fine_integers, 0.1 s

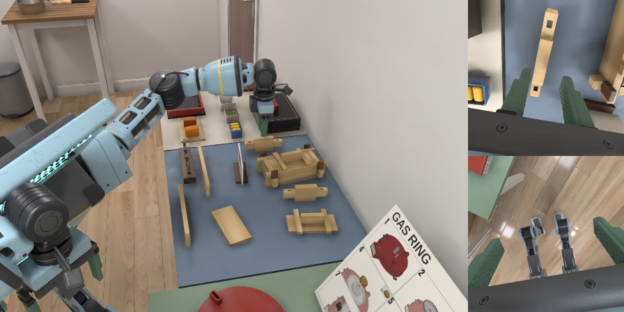R 427 -68 230, 0 0 -100, 0 -100 0, 110. L 312 772 93, 1 -1 -100, 66 -75 1, 36. Base. Camera 930 -270 878, -46 65 -60, 82 58 0
42666,-6785,23020,-31408,-4,-8,11000,31215,77190,9323,29327,11009,93,3558,0,0,0

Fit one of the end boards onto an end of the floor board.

42678,-6789,23014,-31414,-3,-1,11000,31090,77944,8300,29365,11161,82,3558,-13,13,1
